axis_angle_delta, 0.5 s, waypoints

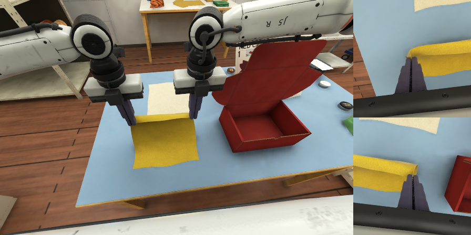R 426 -94 140, -1 0 -100, 4 -100 0, 2. L 423 120 134, -1 0 -100, 4 -100 0, 2. Base. Head -6 52. Camera 145 -7 488, 62 -6 -78, -10 -100 0

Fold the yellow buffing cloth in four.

right position: 2.6 0.1 -1.3; rotation: 0.21 -0.98 0.02 0.3; gripper: 0.0
left position: 2.6 0.1 -1.3; rotation: -0.21 -0.98 0.02 0.3; gripper: 0.0
base: 0.0 0.0 0.0
